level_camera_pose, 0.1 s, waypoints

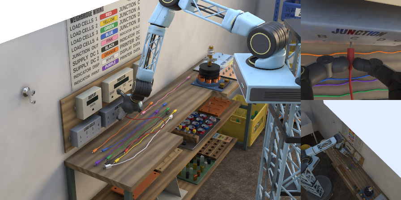R -134 1145 2074, -36 82 46, 55 -21 81, 5, tips 0 -15 159, 30 98 175, 0 13 161, -30 108 170. Base. Camera 2041, 0 45 89, 100 -1 0
R466786768464582546555479581005t500500500i500500500m500500500r500500500 B500500500

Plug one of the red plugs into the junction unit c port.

R466786769464581545555479581000t500516489m500477485
